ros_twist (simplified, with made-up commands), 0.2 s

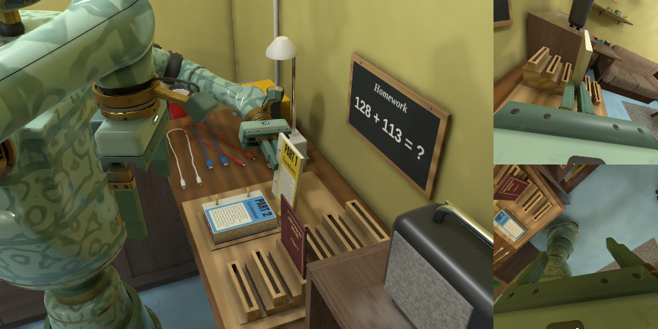R 322 -256 398, 0 0 -100, 0 -100 0, 110. L 466 135 179, 36 -90 -23, -91 -40 14, 8. Base. Camera 497 -683 738, -10 82 -56, 99 9 -5

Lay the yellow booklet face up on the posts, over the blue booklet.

right_twist: {linear: {x: 0.000, y: 0.000, z: 0.000}, angular: {x: 0.00, y: 0.00, z: 0.00}}
right_gripper: {position: 0.110}
left_twist: {linear: {x: -0.088, y: 0.038, z: -0.044}, angular: {x: -0.40, y: 0.97, z: -0.03}}
left_gripper: {position: 0.000}
cmd_vel: {linear: {x: 0.000, y: 0.000}, angular: {z: 0.00}}
